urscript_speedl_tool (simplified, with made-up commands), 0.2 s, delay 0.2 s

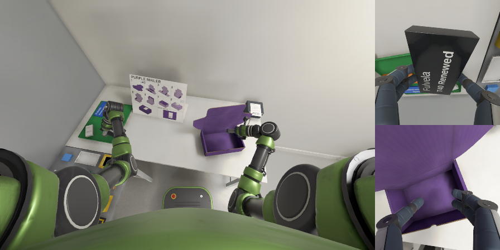R 292 753 374, -11 93 36, 98 16 -11, 54, tips 0 -36 145, 12 35 147, -12 35 147. L -510 803 429, -34 92 19, -46 1 -89, 74, tips 0 45 145, 12 -46 146, -12 -46 146. Base. Head 0 60. Camera 906, 0 87 50, 100 0 0

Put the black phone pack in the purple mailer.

right: speedl(in_tool([0.000, 0.002, 0.000, 0.00, 0.00, 0.00]), a=5)
right: rq_move(145)
right: set_thumb([0.000, 0.000, 0.000])
right: set_index([0.000, 0.000, 0.000])
right: set_middle([0.000, 0.000, 0.000])
left: speedl(in_tool([0.168, -0.085, -0.102, 0.26, 0.01, 0.64]), a=5)
left: rq_move(137)
left: set_thumb([0.000, 0.000, 0.000])
left: set_index([0.000, 0.000, 0.000])
left: set_middle([0.000, 0.000, 0.000])
set_base([0.000, 0.000, 0.00])
set_head([0.00, 0.00])
